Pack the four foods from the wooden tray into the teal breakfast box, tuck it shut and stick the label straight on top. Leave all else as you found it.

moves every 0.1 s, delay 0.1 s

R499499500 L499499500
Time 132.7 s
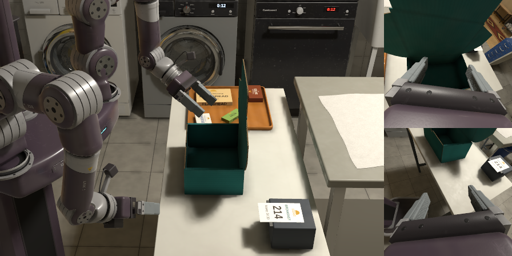C532 R466711502551559563586464463094e444610460 L511690591573556460461486409094e460590607

R499496500 L498499497499500502500
R499490500 L497500493499499506500
R499486500 L497500491498498509500
R499486500 L496499490498498510500
R499483500 L496499490498498510500
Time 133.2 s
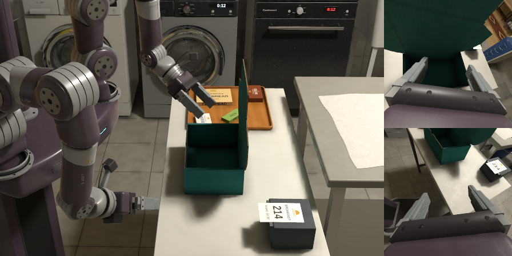C532 R466706502551559562586464463094e442604462 L510691588567563460465479409094e459587603

R499480499 L496499490498498510497
R500478499 L496500490499497510500
R500477500 L496500489499497510500
R499480500 L496499488499497510500
R499485500 L496499488500496510500
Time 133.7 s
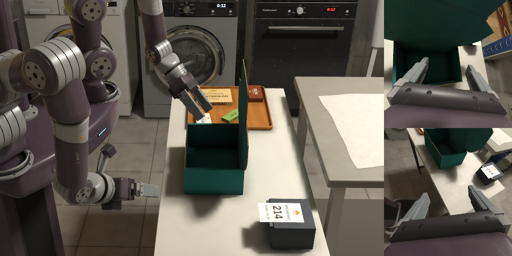C532 R466695502551559562586464463094e435593466 L508691582556574462475472407091e459582596

R499489500 L496499488501496510500
R500489500 L496499488501496510500
R500492500 L495499488501496510500
L495499487501495509497
R499499500 L495499487502495509500
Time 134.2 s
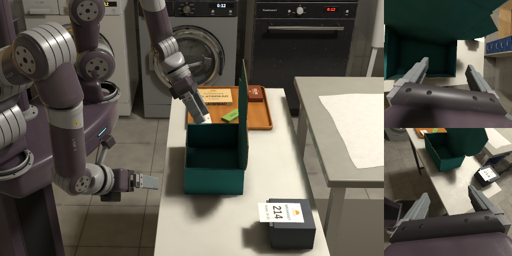C532 R466691502551559563586465463094e433589468 L506691576544584469489471405088e458577589

L496499487502495509500
L496499487503494508500
L496499487504493508500
L495499487504493507500
L495499487504493507497
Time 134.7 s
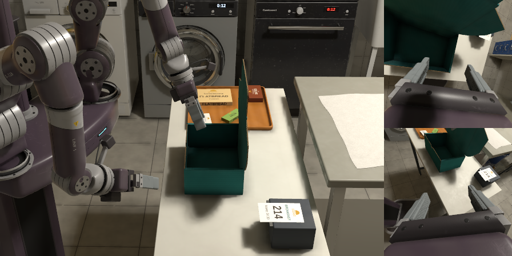C532 R466691502551559563586464463094e433589468 L504691569534592480504477403088e458574582

L496499488504492506500
L496499487505492505500
L496498487505492504500
L496498488505491504500
L496499488506491502500
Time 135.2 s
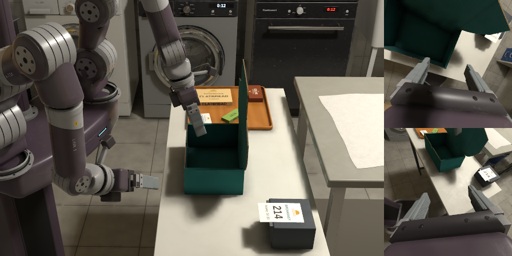C532 R466691502551559563586464463094e433589468 L502690562527596494522488403085e459571574

L496499488506491500497
L496497488505491499500
L496497488505491498500
L497498488505491498500
L498498489505491497500
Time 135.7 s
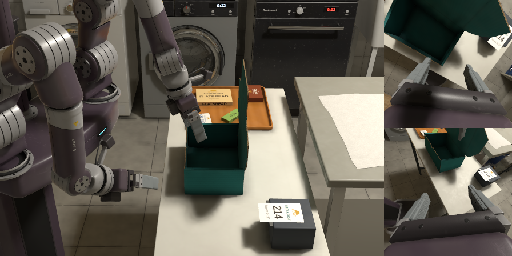C532 R466691502551559563586464463094e433589468 L501689556529595510538498407082e456573567

L498498489504491496500
Re501500500 L498498490504491496497e495506490
L497497489504490495500
L497497487505487493500
L497497489504489493500
